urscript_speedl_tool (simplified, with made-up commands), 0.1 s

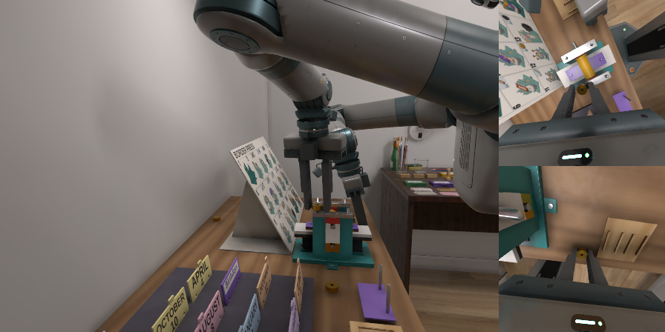R 316 347 862, 25 97 -6, 23 0 97, 25. L 152 223 711, 8 99 12, 85 -1 -52, 34. Camera 363, -1 17 98, 100 3 0

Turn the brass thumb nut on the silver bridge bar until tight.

right: speedl(in_tool([0.000, 0.000, 0.000, 0.00, 0.00, 0.00]), a=5)
right: rq_move(255)
left: speedl(in_tool([0.001, 0.004, 0.001, 0.03, -0.19, -1.52]), a=5)
left: rq_move(187)
